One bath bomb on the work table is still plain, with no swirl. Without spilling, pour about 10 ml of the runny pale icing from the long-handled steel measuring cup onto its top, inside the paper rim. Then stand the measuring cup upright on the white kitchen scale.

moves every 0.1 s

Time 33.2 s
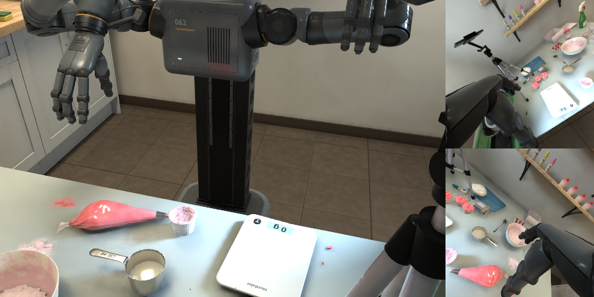C533 R435588428500600500472500404096t517487622i529606624m506607625r482607621e383568513 L562553432500600499527500596096t517513622i529394623m506393625r482393621e609569504

hold
R502505494500500499500
R504512485499500497500
R507521475499499496500
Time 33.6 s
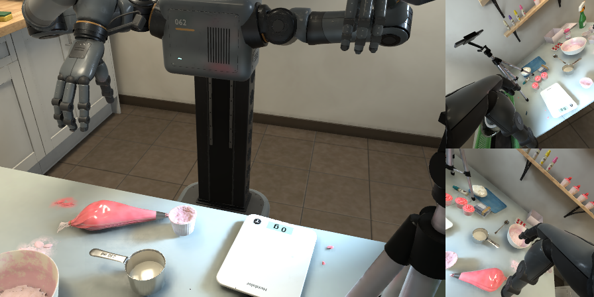C533 R437591423503600499473500404096t517487622i529606623m506607625r482607621e384569512 L562553432500600499527500596096t517513622i529394623m506393625r482393621e609570504

R509528468499499495500
R510531465498499494500
R511532465497499493500
R511533466498499493500
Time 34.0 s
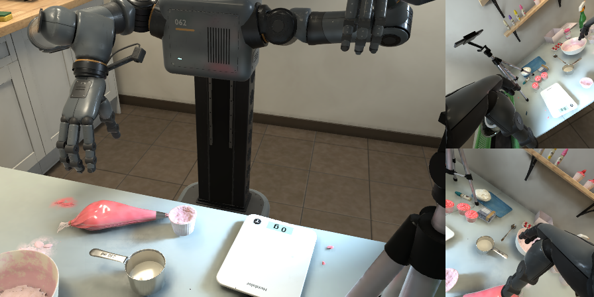C533 R442605408512599497474501403096t517487622i529606623m506607625r482607621e390576505 L562553432500600499527500596096t517513622i529394623m506393625r482393621e609569504

R511534466498499494500
R512535467497499494500
R513536468497500494500
R513538470498500493500
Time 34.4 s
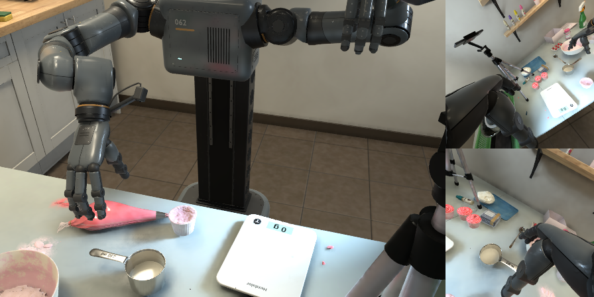C533 R447621394521598495475501403096t517487622i529606623m506607625r482607621e400584499 L562553432501600499527500596096t517513622i529394623m506393625r482393621e609569504

R513538472498499493500
R514539475497499494500
R514540479497499494500
R512535486498500495500
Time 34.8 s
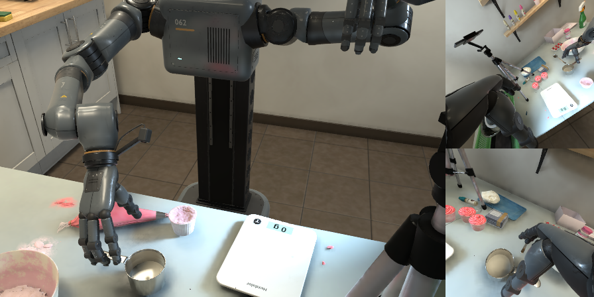C533 R454638384530595494477501403096t517487622i529606623m506607625r482607621e412591494 L562553432500600499527500596096t517513622i529394623m506393625r482393621e609569504

R509527492498500496500
R506516496
R502506499499500499500
hold
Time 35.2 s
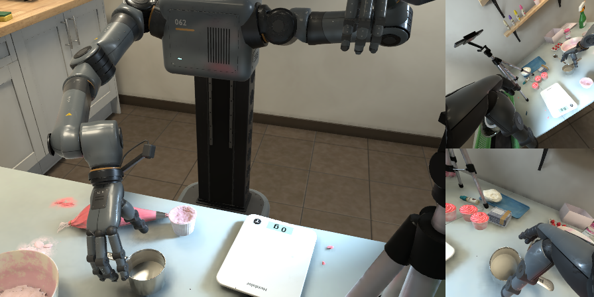C533 R456644382533594492477500403096t517487622i529606623m506607625r482607621e417595494 L562553432500600499528500596096t517513622i529394623m506393625r482393621e609569504

hold
R501500500
R507505499
R513510499t500502501i500498501m500498500r500498500
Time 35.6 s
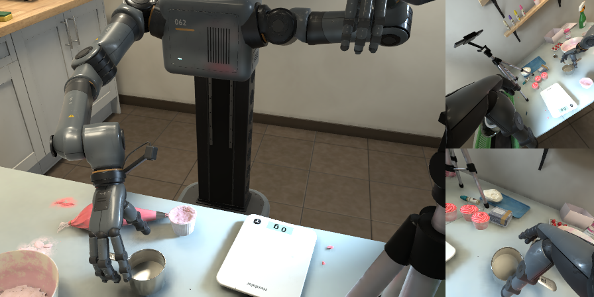C533 R458645382533594492477500403096t517487622i529606623m506607625r482607621e418595493 L562553432500600499528500596096t517513622i529394623m506393625r482393621e609569504

R515516499t500506502i500497501
R512519499t500502501i500498501m500498500
R507517499t500503501i500496501m500495500r500496500
R503513499t500507502i499493502
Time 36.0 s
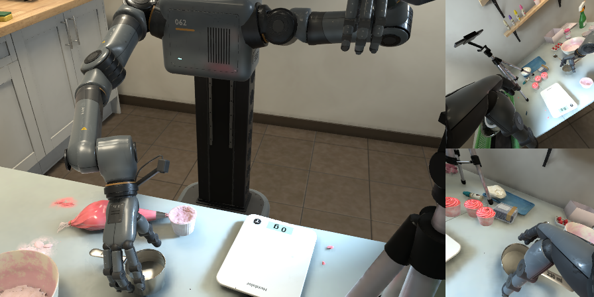C533 R462653381533594492477500403093t517491623i528600625m506603625r482603621e423597493 L562553432500600499527500596096t517513622i529394623m506393625r482393621e609569504

R501507500t500502500i500499500m500498500r500499500
Rt500506501i500501500m500499500r500499500
Rt500497499i501506498
Rt500501499i500503498m500497500r500498500
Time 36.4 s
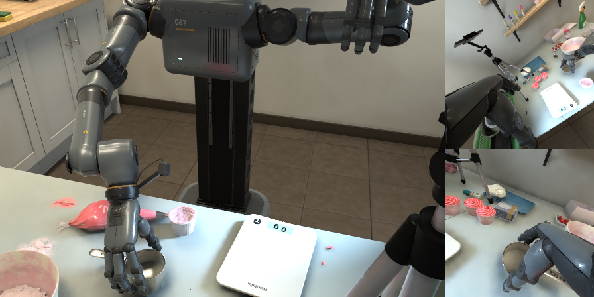C533 R462654381533594492477500403089t517495624i528600625m506601625r483601621e424597493 L562553432500600499528500596096t517513622i529394623m506393625r482393621e609569504

Rt500503499i500499499m500495500r500495500
Ri500496500m500495500
Rt500506500i500495500m500495500r500495500
Rt500507500i500495500m500495500r500495500
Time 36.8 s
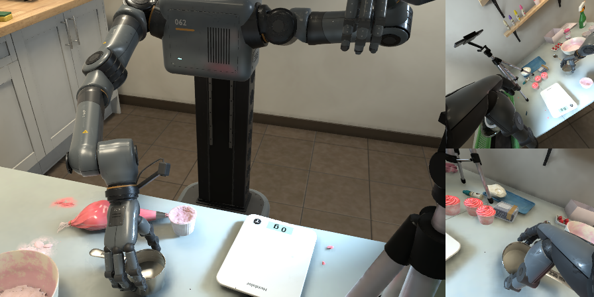C533 R462654381533594492477500403077t517501623i528595625m506595624r483596621e424597493 L562553432500600499528500596096t517513622i529394623m506393625r482393621e609569504

Rt500507500i500496500m500495500r500495500
Rt500501500i500496500m500495500r500495500
Ri500496500m500499500r500495500
Ri500496500r500495500
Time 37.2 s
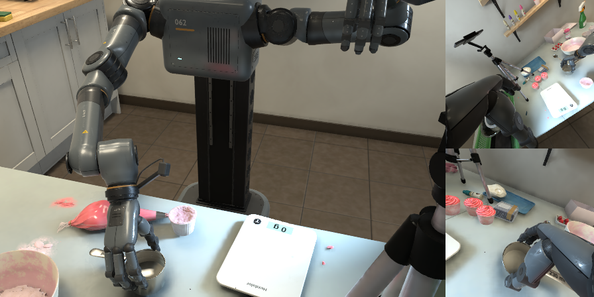C533 R462654381533594492477500403073t517502623i528591625m506592625r484590621e424597493 L562553432500600499528500596096t517513622i529394623m506393625r482393621e609569504

Rt500503500i500501500r500496500
Rt500514500i500496500m500496500
Rt501524499i499489500m500493499
Rt501530498i499484500m500490500
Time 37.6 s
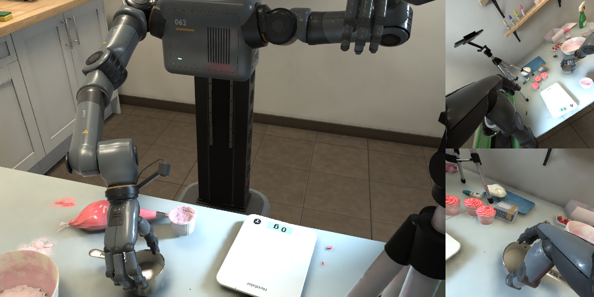C533 R462654381533594492477500403070t517505623i528590625m506593624r484586621e424597493 L562553432500600499528500596096t517513622i529394623m506393625r482393621e609569504

Ri499484500
Rt502529497i499483500m500488500r500498500
Ri499482500m500487499
Rt503529497
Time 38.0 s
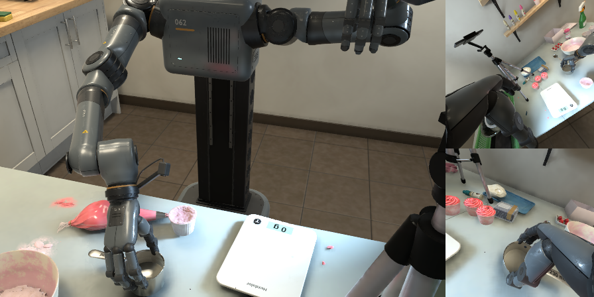C533 R462654381533594492477500403069t516506624i527590625m506593625r484586621e424597493 L562553432500600499528500596096t517513622i529394623m506393625r482393621e609569504

Rr500496500
hold
hold
hold
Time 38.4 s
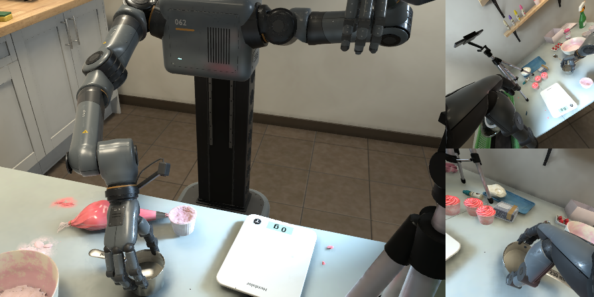C533 R462654381533594492477500403069t516506624i527589625m506592625r484585621e424597493 L562553432500600499528500596096t517513622i529394623m506393625r482393621e609569504

hold
R500493500
R500485501
R500476503
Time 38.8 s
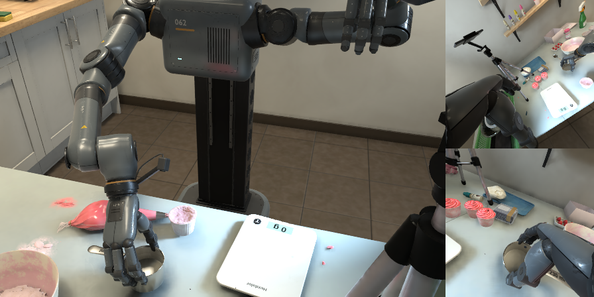C533 R462650382533594492477500403069t516505624i527589625m506592625r484585621e423596493 L562553432500600500528500596096t517513622i529394623m506393625r482393621e609569504

R501470507500500501500t504530496r500497500e484494502
R502469513501499507500
R503472520502497512500
R505478527503496514500
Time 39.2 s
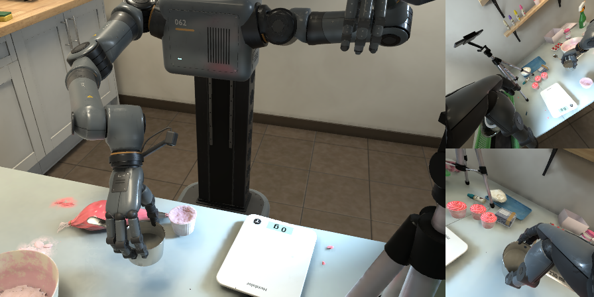C533 R463638389522597494480499402069t518505624i527590625m506592625r484584621e415592493 L562553432500600500528500596096t517513622i529394623m506393625r482393621e609569504

R505485532503497515500
R505492534503497515500
R505496536503497514500
R505499536503497514500
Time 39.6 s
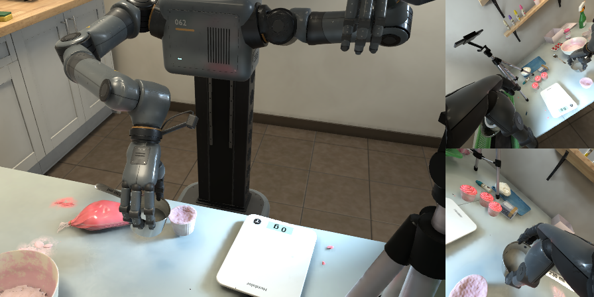C533 R465635404501600498484498401069t518505624i527590625m506592625r484584621e408586495 L562553432500600500528500596096t517513622i529394623m506393625r482393621e609569504

R505502535503496515500
R505503531503497513500e497495501
R505504527503498511500
R504506521503498509500
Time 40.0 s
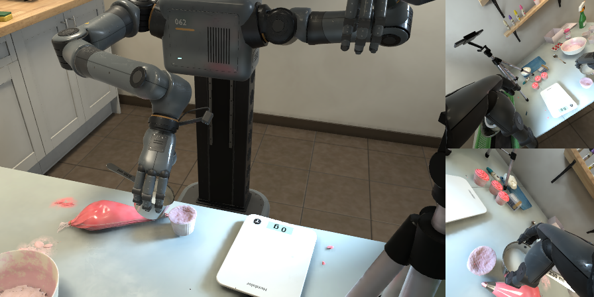C533 R466636417482598501488499401069t518505624i527590625m506592625r484584621e406584496 L562553432500600500528500596096t517513622i529394623m506393625r482393621e609569504

R503505514502498507500
R501504508t501530496r500498500
hold
R500499500
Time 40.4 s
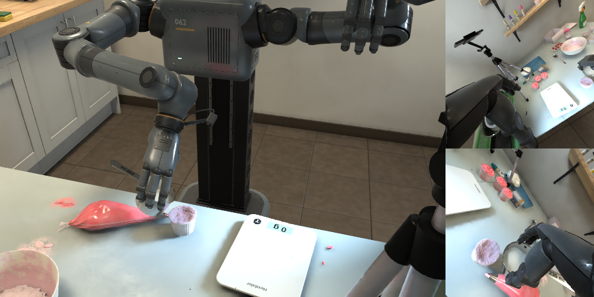C533 R466638420478597502490500401069t517505623i527590625m506592625r484584621e407583495 L562553432500600500528500596096t517513622i529394623m506393625r482393621e609569504

hold
hold
hold
hold
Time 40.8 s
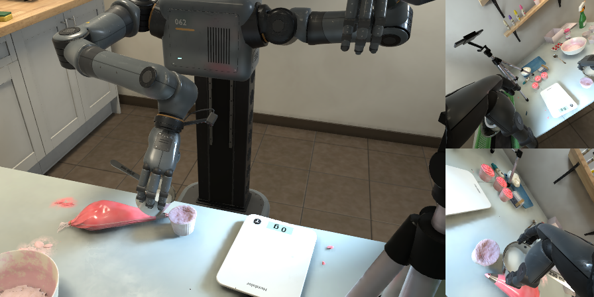C533 R466638420478597502490500401069t517505623i527590625m506592625r484584621e407583495 L562553432500600499528500596096t517513622i529394623m506393625r482393621e609569504

hold
hold
hold
hold
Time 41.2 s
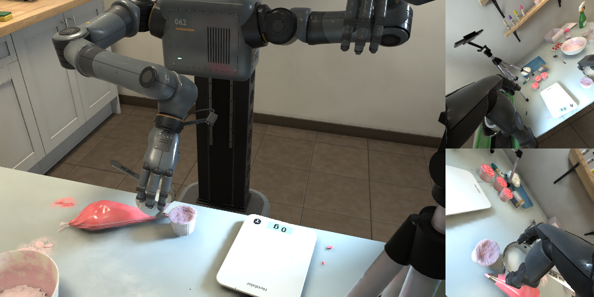C533 R466638420478597502490500401069t517505623i527590625m506592625r484584621e407583495 L562553432500600499528500596096t517513622i529394623m506393625r482393621e609569504

hold
R503501500501500504500
R506502500501500508500
R508502501501500508500
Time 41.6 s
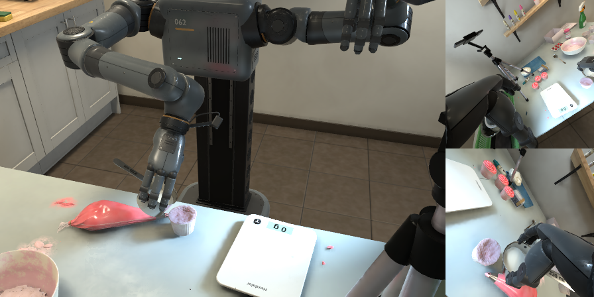C533 R468638420471596503490500401069t517505623i527590625m506592625r484584621e410582494 L562553432500600499528500596096t517513622i529394623m506393625r482393621e609569504

R507502501500500507500
R505501501500500507500
R503501500501500505500
R502501500501500503500
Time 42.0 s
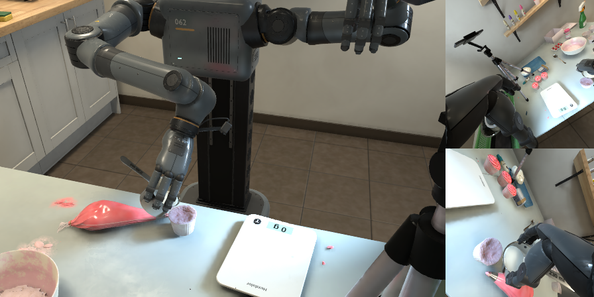C533 R470639420463593504489500401069t517505623i527590625m506592625r484584621e416581492 L562553432500600499527500596096t517513622i529394623m506393625r482393621e609569504

R502501500500500502500
hold
R501500501500500501500
R503502500501499506500
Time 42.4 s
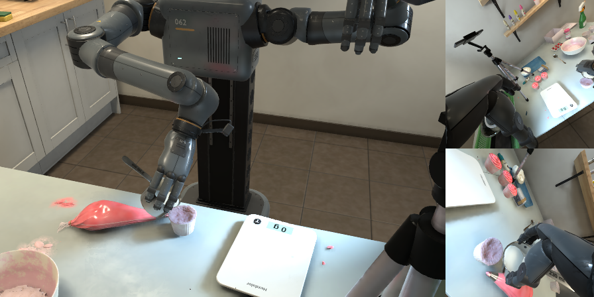C533 R470640420460592504490500401069t517505623i527590625m506592625r484584621e417581491 L562553432500600499528500596096t517513622i529394623m506393625r482393621e609569504

R505504500501499512500
R506504500501500513500
R505503500501500510500
R502501500500500505500
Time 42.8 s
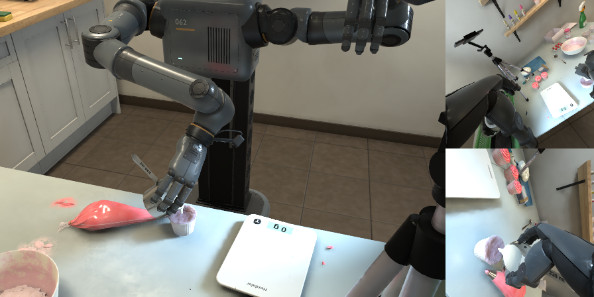C533 R472641420446584506490500400069t517505623i527590625m506592625r484584621e426580489 L562553432500600499527500596096t517513622i529394623m506393625r482393621e609569504

R499499500500500500500
R498495500499500493500
R498492501498500486500e476504505
R501492500498500485500
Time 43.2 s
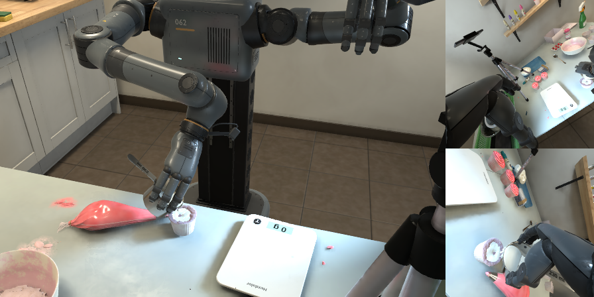C533 R472639420457590504490500401069t517505623i527590625m506592625r484584621e421580490 L562553432500600500527500596096t517513622i529394623m506393625r482393621e609570504

R504494500499500488500
R504497500500500493500
R502499500
hold
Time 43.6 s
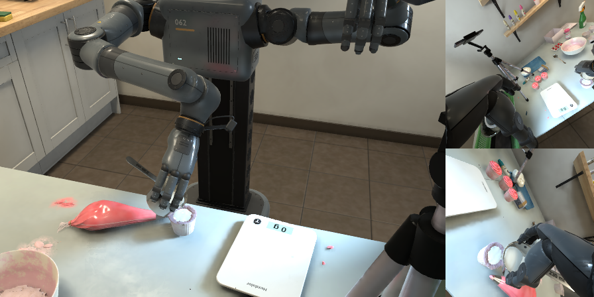C533 R473638419466594504490500400069t517505623i527590625m506592625r484584621e418582491 L562553432500600499527500596096t517513622i529394623m506393625r482393621e609569504

R500498500
R497495501499500498500
R494491501499500496500
R493490501500500496500
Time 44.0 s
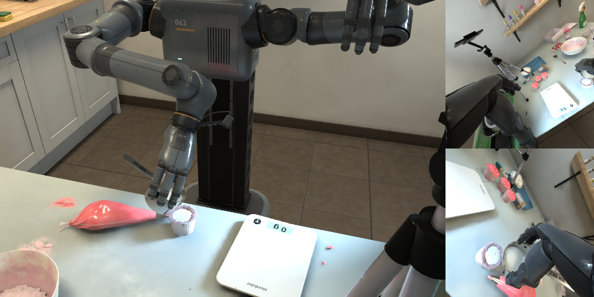C533 R472636420469595503490500400069t517505623i527590625m506592625r484584621e415581492 L562553432500600499527500596096t517513622i529394623m506393625r482393621e609569504

R494491501500500496500
R497494501
hold
R500499500
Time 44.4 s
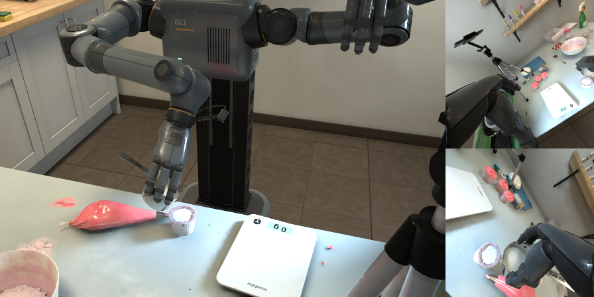C533 R471634420472596503490500400069t517505623i527590625m506592625r484584621e412580493 L562553432500600500528500596096t517513622i529394623m506393625r482393621e609569504

hold
hold
hold
hold
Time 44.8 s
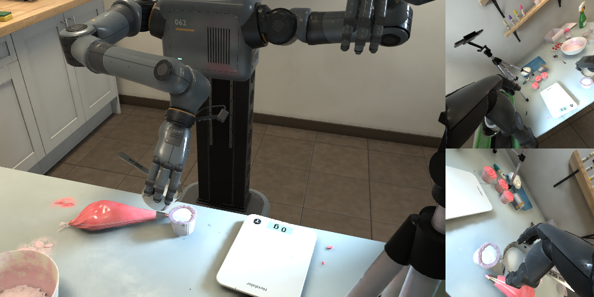C533 R471634420472596503490500400069t517505623i527590625m506592625r484584621e412580493 L562553432500600499527500596096t517513622i529394623m506393625r482393621e609569504

hold
hold
hold
hold
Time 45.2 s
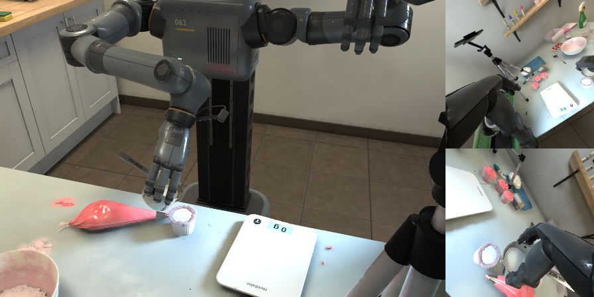C533 R471634420472596503490500400069t517505623i527590625m506592625r484584621e412580493 L562553432500600499527500596096t517513622i529394623m506393625r482393621e609569504

hold
hold
hold
hold
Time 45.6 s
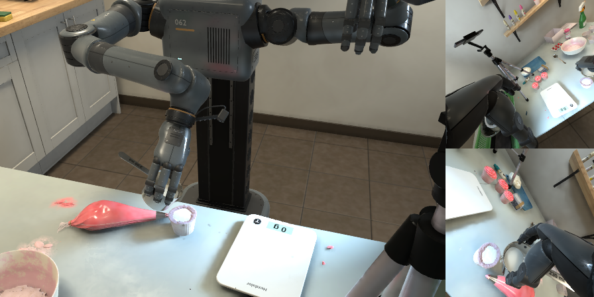C533 R471634420472596503490500400069t517505623i527590625m506592625r484584621e412580493 L562553432500600499527500596096t517513622i529394623m506393625r482393621e609569504

hold
hold
R501504500500500504500
R502507500501500507500t501530496i499483499r499497500
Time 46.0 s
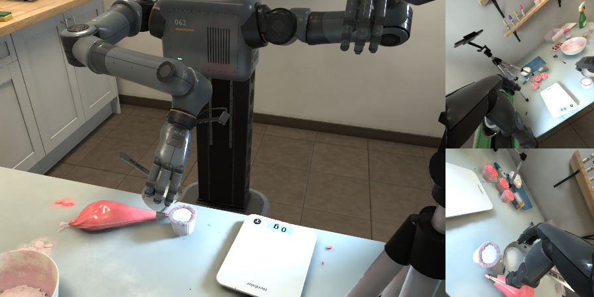C533 R471635420468595503490500400069t517505623i527590625m506592625r484584621e413580492 L562553432500600499528500596096t517513622i529394623m506393625r482393621e609569504

R502508500501500508500
R502507500500500507500
R502506500500500506500
R501504500501500505500
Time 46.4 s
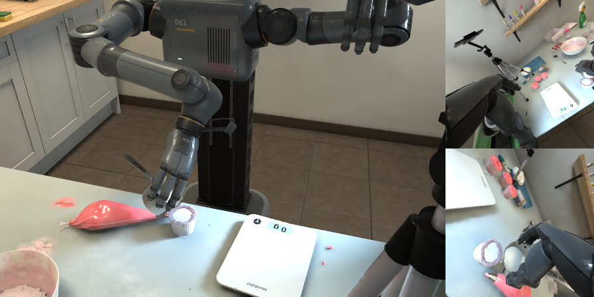C533 R471638420459591504490500400069t517505623i527589625m506592625r484584621e419580491 L562553432500600499527500596096t517513622i529394623m506393625r482393621e609569504

R500503500501500503500
R500501500500500502500
hold
R501500501500500501500
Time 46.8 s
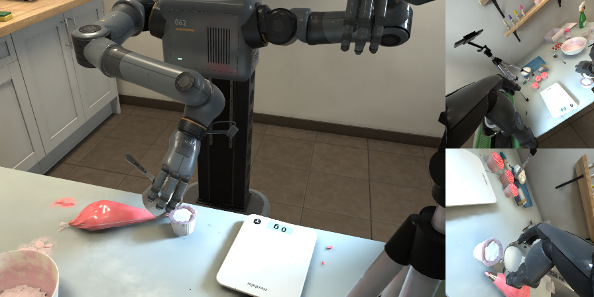C533 R471639420456590504490500400069t517505623i527589625m506592625r484584621e420580490 L562553432500600499528500596096t517513622i529394623m506393625r482393621e609569504

R502502500500500504500
R504503500501500507500
R504503500501500508500
R503501500500500505500
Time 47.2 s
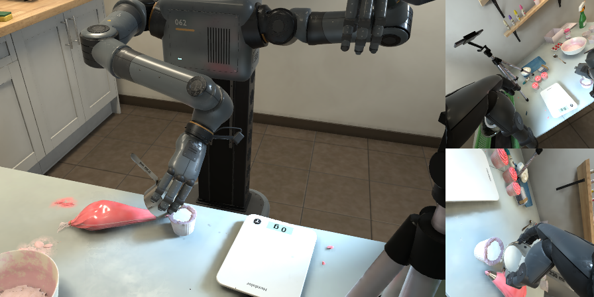C533 R472640420449586505490500400069t517505623i527589625m506592625r484584621e425580489 L562553432500600499528500596096t517513622i529394623m506393625r482393621e609569504

R500496500499500496500
R497493501499500487500
R498494501498500485500e476506506
R501497500499500488500
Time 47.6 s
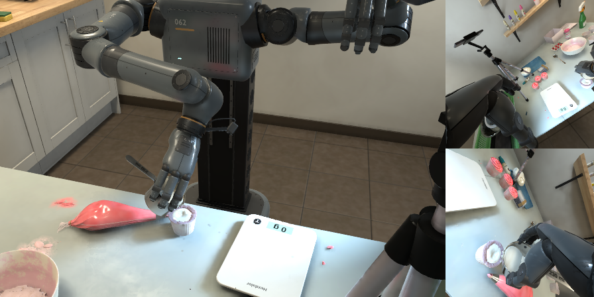C533 R473638420463593503490500400069t517505623i527589625m506592625r484584621e419581491 L561553432500600499528500596096t517513622i529394623m506393625r482393621e609569504

R502499500499500493500
R501499500
hold
R499498500
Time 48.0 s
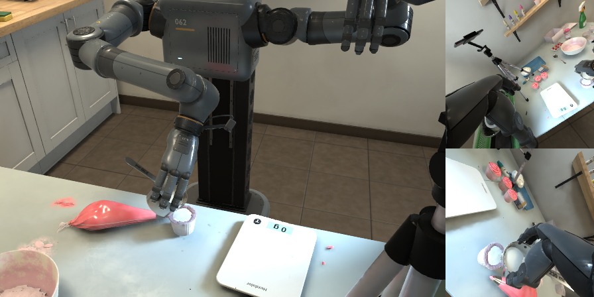C533 R473638420467594503490500400069t517505623i527589625m506592625r484584621e417582491 L562553432500600499527500596096t517513622i529394623m506393625r482393621e609570504

R497495500500500499500
R495491501500500497500t503530497i499483500r499497499
R494490501500500497500
R494491501500500497500i499483500r499498500
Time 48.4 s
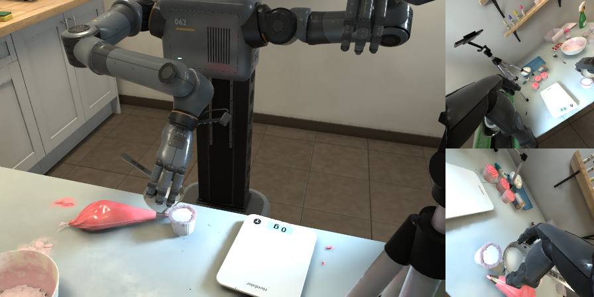C533 R471635420470595503490500400069t517505623i527589625m506592625r484584621e414581492 L562553432500600500528500596096t517513622i529394623m506393625r482393621e609570504

R496494501i500484500r499499500
hold
Ri500483499r499498500
hold
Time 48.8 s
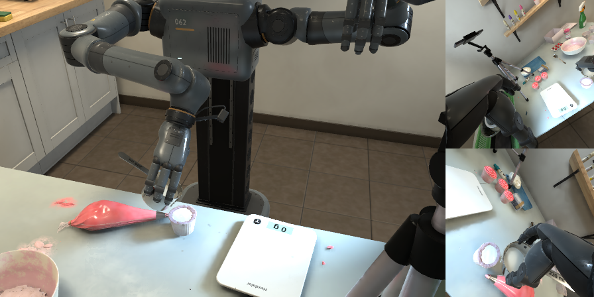C533 R470634420471596503490500400069t517505623i527589625m506592625r484584621e412580493 L562553432500600500528500596096t517513622i529394623m506393625r482393621e609570504

hold
hold
hold
hold
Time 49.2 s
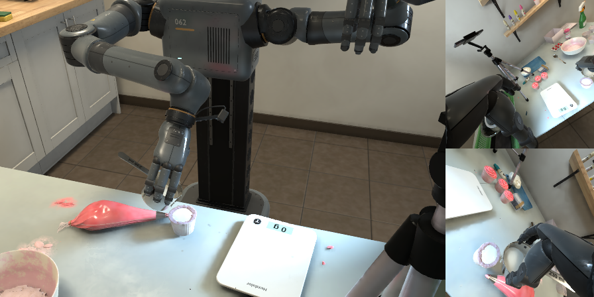C533 R470634420471596503490500400069t517505623i527589625m506592625r484584621e412580493 L562553432500600499528500596096t517513622i529394623m506393625r482393621e609569504

Ri500484500r499498500
hold
hold
hold
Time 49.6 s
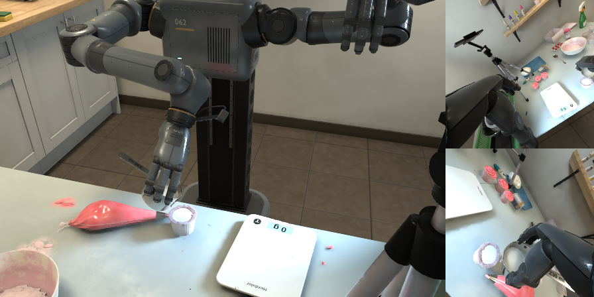C533 R470634420471596503490500400069t517505623i527589625m506592625r484584621e412580493 L562553432500600499527500596096t517513622i529394623m506393625r482393621e609569504

hold
Ri500483500r499498500
Ri500483500r499498500
Ri500483500r499498500
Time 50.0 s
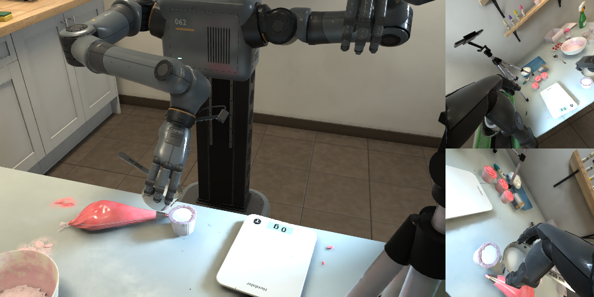C533 R470634420471596503490500400069t517505623i527589625m506592625r484584621e412580493 L562553432500600499528500596096t517513622i529394623m506393625r482393621e609569504

Ri500483499r499498500
R504496498500500497500i500483499r499498500
R509490496499500492500i500484499r499498500
R515489493498500487500i500484500r499498500
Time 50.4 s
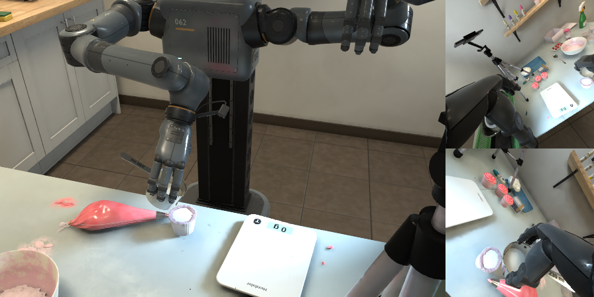C533 R474631418479598502490500400069t517505623i527589625m506592625r484584621e412580493 L562553432500600499528500596096t517513622i529394623m506393625r482393621e609569504

R521492491498500484500i500484500r499498500
R525496489498500483500i500484500r499498500
R526499488498500483500i500483500r499498500
R526501488498501483500i500483500r499498500e508516499
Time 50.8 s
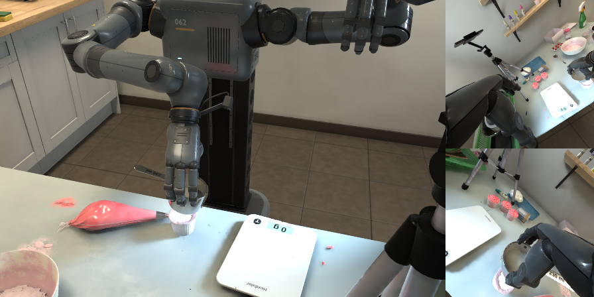C533 R485630413505600500490500400069t517505623i527589625m506592625r484584621e414584493 L562553432500600499527500596096t517513622i529394623m506393625r482393621e609570504

R526501489498500483500i500483500r499498500e508519500
R526503489498500483500i500484499r499498500e508516500
R526504488498500483500i500484499r499498500e510516500
R531506486498500488500i500484499r499498500
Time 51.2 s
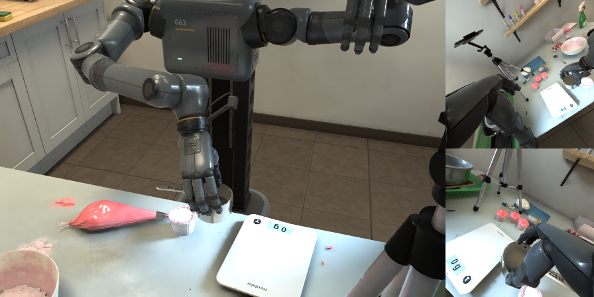C533 R498632408529596498490501401069t517505623i527589625m506592625r484584621e418592493 L562553432500600499528500596096t517513622i529394623m506393625r482393621e609569504

R538509483499500494500i500484500r499498500
R543512482i500484500r499498500
R543517483i500484500r499498500
R536521487i500483500r499498500
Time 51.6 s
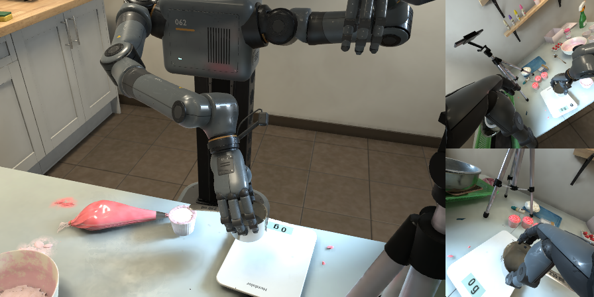C533 R516639401532595498490501400069t517505623i527589625m506592625r484584621e437592490 L562553432500600500527500596096t517513622i529394623m506393625r482393621e609569504

R525523491i500483500r499498500e539494501
R514520494i500483500r499498500e527494502
R506516496i500484499r499498500e517497502 L499499501
R501511499i500484499r499498500e507499501
